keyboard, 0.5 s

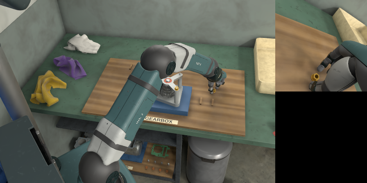R 283 902 990, -6 100 7, 75 0 66, 15, tips 14 26 124, 16 68 125, 6 43 74. Base. Camera 930, -5 67 74, 100 7 0

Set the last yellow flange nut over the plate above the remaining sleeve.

> x8 thumb 1 7 0 index 0 -7 0
